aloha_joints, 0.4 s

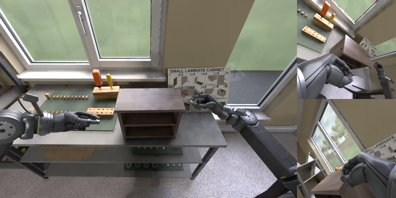R joints 17 48 -19 94 142 -39 -13, 536 -197 1026, -1 100 -10, 96 3 27, 7, tips 13 30 104, 19 49 105, 5 51 105, -8 36 48, -18 35 43. L joints -3 54 14 135 94 -66 88, 393 175 1077, -7 -98 -18, -82 -4 57, 6, tips 12 -29 104, 19 -46 105, 5 -50 106, -9 -36 48, -18 -35 43. Torso joints 728. Base. Head 0 42. Camera 136 0 1405, 74 0 -67, 0 -100 0
[-0.046, 0.934, 0.248, 2.355, 1.642, -1.148, 1.538, 0.08, 0.012, -0.029, 0.104, 0.019, -0.046, 0.105, 0.005, -0.050, 0.106, -0.009, -0.036, 0.048, -0.018, -0.035, 0.043, 0.299, 0.844, -0.323, 1.648, 2.473, -0.681, -0.230, 0.08, 0.013, 0.030, 0.104, 0.019, 0.049, 0.105, 0.005, 0.051, 0.105, -0.008, 0.036, 0.048, -0.018, 0.035, 0.043, 0.728, 0.000, 0.000, 0.000, 0.001, 0.733]

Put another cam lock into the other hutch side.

[-0.291, 0.729, 0.319, 2.310, 1.608, -1.057, 1.240, 0.00, 0.012, -0.034, 0.103, 0.019, -0.045, 0.105, 0.005, -0.046, 0.104, -0.009, -0.036, 0.047, -0.018, -0.035, 0.043, 0.309, 0.655, -0.336, 1.426, 2.477, -0.714, -0.352, 0.00, 0.014, 0.038, 0.102, 0.019, 0.045, 0.104, 0.005, 0.047, 0.103, -0.008, 0.036, 0.047, -0.018, 0.035, 0.044, 0.728, 0.000, 0.000, 0.000, -0.001, 0.733]
